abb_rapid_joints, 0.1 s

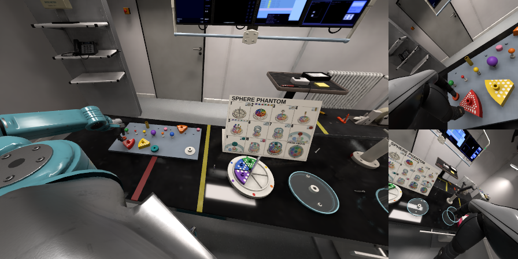R joints 25 116 11 123 110 -73 36, 340 -356 427, 0 0 -100, 100 0 0, 96, tips 15 -12 123, 21 106 124, 4 106 125. L joints 89 121 -112 112 45 -45 66, 226 647 88, -1 0 -100, -62 -79 0, 17, tips 15 -25 124, 15 -69 126, 6 -44 74. Torso joints 451. Base. Head 39 42. Camera 93 53 565, 58 47 -67, 63 -77 0
T_ROB_R: MoveAbsJ [25.4,116.3,11.0,123.5,109.6,-72.8,36.2], vmax, fine, tool0;
T_ROB_R: g_MoveTo 96.0;
T_ROB_R: Set_thumb [15.0,-12.0,123.1];
T_ROB_R: Set_index [21.2,105.6,124.3];
T_ROB_R: Set_middle [4.0,106.3,125.3];
T_ROB_L: MoveAbsJ [89.2,120.7,-112.0,112.0,45.1,-45.0,66.2], vmax, fine, tool0;
T_ROB_L: g_MoveTo 16.6;
T_ROB_L: Set_thumb [15.3,-24.8,124.3];
T_ROB_L: Set_index [15.4,-69.0,125.5];
T_ROB_L: Set_middle [6.4,-43.7,74.1];
Set_torso [451.3];
Set_base [0.0,0.0,0.0];
Set_head [39.4,41.9];

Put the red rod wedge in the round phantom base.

T_ROB_L: MoveAbsJ [90.8,118.5,-116.2,111.5,40.8,-44.3,70.9], vmax, fine, tool0;
T_ROB_L: g_MoveTo 16.8;
T_ROB_L: Set_thumb [15.2,-24.8,124.3];
T_ROB_L: Set_index [14.9,-69.2,125.4];
T_ROB_L: Set_middle [6.4,-43.8,74.4];
